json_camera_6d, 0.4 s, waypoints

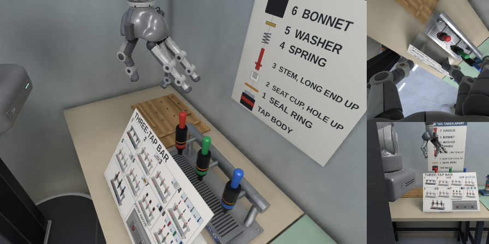R -94 -122 592, -1 78 63, 92 25 -31, 70, tips 0 -48 176, 30 124 157, 0 45 178, -30 125 157. Camera 703, 6 -76 -65
{"arm": {"position": [-0.094, -0.122, 0.592], "rotation": [0.396, -0.573, 0.717, 0.918, 0.252, -0.306], "gripper": 0.070, "thumb": [0.000, -0.048, 0.176], "index": [0.030, 0.124, 0.157], "middle": [0.000, 0.045, 0.178], "ring": [-0.030, 0.125, 0.157]}}

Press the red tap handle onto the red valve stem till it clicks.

{"done": true}
